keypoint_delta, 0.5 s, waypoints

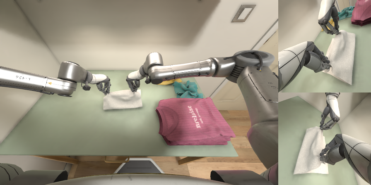R -33 459 426, 1 100 1, -95 1 31, 0, tips 17 41 135, 25 54 136, 3 53 135, -11 50 131. L -206 459 410, 0 100 1, -66 1 -75, 0, tips 17 -40 135, 27 -54 136, 9 -55 137, -11 -52 132. Base. Head 0 49. Camera 1327, 0 75 66, 100 0 0

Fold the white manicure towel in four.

R498527541500500498499500496t505536481i494478489m503489494r500502501 L498527536500500496499500497t505461481i492522489m496513493r500499500 B500500500 E499500
